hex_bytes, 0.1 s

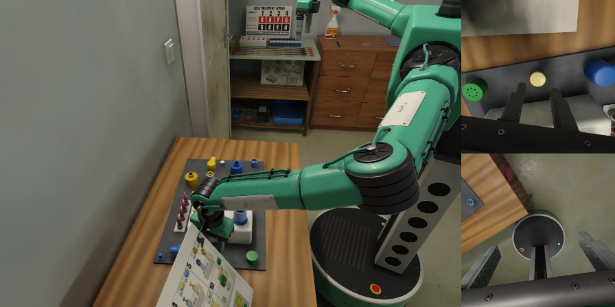R 281 288 1133, 0 100 0, 48 0 88, 110. L -62 692 453, 0 100 0, -90 0 43, 35. Base. Camera 764, -1 62 79, 100 2 0

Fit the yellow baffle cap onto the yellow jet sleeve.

800800800800800800000806802897800800800AF5800800800
